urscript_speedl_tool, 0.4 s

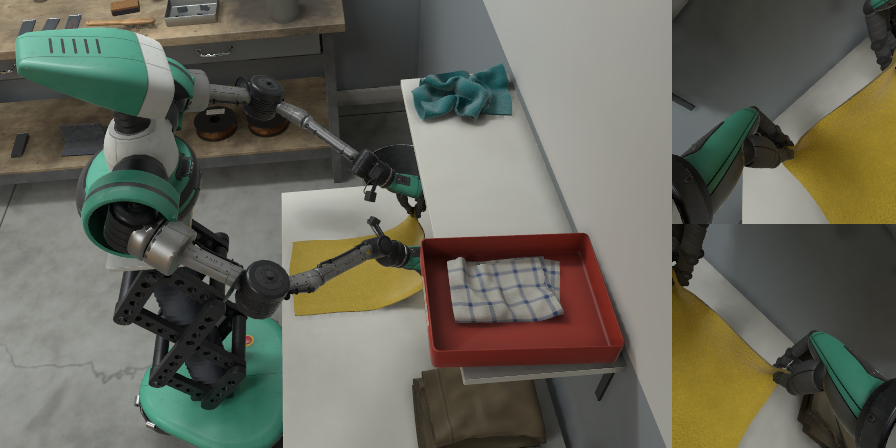R 162 1355 1038, 21 98 4, 95 -21 25, 0, tips 18 39 125, 25 51 126, 3 46 125, -12 47 122, -27 49 110. L 148 1351 1248, 22 98 -2, -97 22 10, 0, tips 15 -39 126, 21 -52 126, 4 -52 126, -12 -47 122, -27 -49 109. Base. Camera 2241, -4 74 67, 100 6 0

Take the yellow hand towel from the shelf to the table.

speedl(in_tool([-0.006, -0.002, 0.028, -0.13, -0.02, 0.00]), a=5) # right
rq_move(255) # right
set_thumb([0.000, 0.000, 0.000]) # right
set_index([0.000, 0.000, 0.000]) # right
set_middle([0.000, 0.000, 0.000]) # right
set_ring([0.000, 0.000, 0.000]) # right
set_little([0.000, 0.000, 0.000]) # right
speedl(in_tool([0.000, 0.000, 0.031, 0.13, 0.01, 0.00]), a=5) # left
rq_move(255) # left
set_thumb([0.000, 0.000, 0.000]) # left
set_index([0.000, 0.000, 0.000]) # left
set_middle([0.000, 0.000, 0.000]) # left
set_ring([0.000, 0.000, 0.000]) # left
set_little([0.000, 0.000, 0.000]) # left
set_base([0.000, 0.000, 0.000])
